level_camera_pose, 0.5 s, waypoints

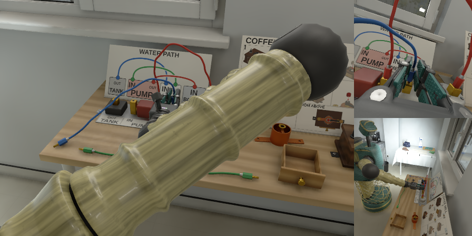R -5 523 911, 22 0 98, 98 0 -22, 15. Camera 619, 1 55 83, 100 -1 0
R499631478522500598598500478015

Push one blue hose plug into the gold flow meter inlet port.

R499635478522500598598500478000
